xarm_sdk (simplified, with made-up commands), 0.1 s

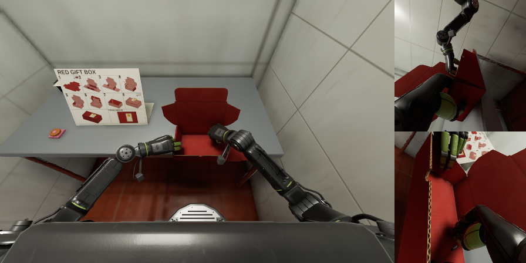R 471 -95 832, 35 -13 -93, 61 78 12, 0, tips 15 36 124, 24 47 124, 6 49 125, -10 43 56, -22 42 51. L 420 105 842, 56 -37 -74, 2 90 -43, 13, tips 13 -36 122, 24 -63 125, 7 -64 127, -10 -43 56, -22 -42 51. Base. Head 0 54. Camera 95 0 1407, 59 0 -81, 0 -100 0
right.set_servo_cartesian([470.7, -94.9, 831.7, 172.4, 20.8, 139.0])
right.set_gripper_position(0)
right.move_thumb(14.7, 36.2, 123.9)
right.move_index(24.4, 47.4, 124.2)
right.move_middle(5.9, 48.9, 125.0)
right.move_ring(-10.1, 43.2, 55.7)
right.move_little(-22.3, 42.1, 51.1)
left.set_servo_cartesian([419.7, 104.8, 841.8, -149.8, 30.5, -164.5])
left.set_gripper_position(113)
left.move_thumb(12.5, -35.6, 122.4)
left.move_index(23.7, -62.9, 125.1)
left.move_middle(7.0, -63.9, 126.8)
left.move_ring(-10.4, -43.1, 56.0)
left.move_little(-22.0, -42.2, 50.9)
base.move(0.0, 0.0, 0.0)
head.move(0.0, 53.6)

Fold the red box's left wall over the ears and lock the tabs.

right.set_servo_cartesian([470.6, -95.5, 830.7, 172.5, 20.8, 139.6])
right.move_thumb(17.4, 63.8, 111.7)
right.move_index(20.0, 36.5, 118.3)
right.move_middle(4.2, 33.2, 115.3)
right.move_little(-21.9, 42.1, 51.1)
left.set_servo_cartesian([419.4, 104.4, 842.4, -149.1, 30.4, -164.3])
left.set_gripper_position(1)
left.move_thumb(23.5, -60.6, 112.4)
left.move_index(21.4, -48.9, 120.0)
left.move_middle(5.0, -40.9, 113.8)
left.move_ring(-10.5, -43.0, 56.0)
left.move_little(-21.3, -41.4, 50.8)
